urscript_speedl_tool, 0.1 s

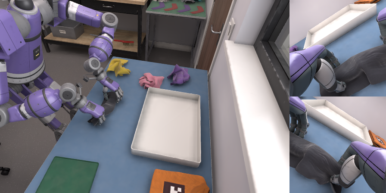R -207 747 600, 4 100 8, 97 -2 -24, 12, tips 16 22 125, 17 50 125, 4 49 125, -13 48 122. L -161 743 742, -1 99 -10, -97 2 24, 47, tips 15 -16 124, 21 -78 125, 4 -78 125, -13 -79 121. Base. Camera 762, 2 69 72, 100 -3 0

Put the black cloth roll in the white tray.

speedl(in_tool([0.000, 0.000, 0.000, 0.00, 0.00, 0.00]), a=5) # right
rq_move(255) # right
set_thumb([0.000, 0.000, 0.000]) # right
set_index([0.000, 0.000, 0.000]) # right
set_middle([0.000, 0.000, 0.000]) # right
set_ring([0.000, 0.000, 0.000]) # right
speedl(in_tool([0.004, 0.002, 0.009, 0.00, 0.00, 0.00]), a=5) # left
rq_move(130) # left
set_thumb([0.000, 0.000, 0.000]) # left
set_index([0.000, 0.000, 0.000]) # left
set_middle([0.000, 0.000, 0.000]) # left
set_ring([0.000, 0.000, 0.000]) # left
set_base([0.000, 0.000, 0.00])
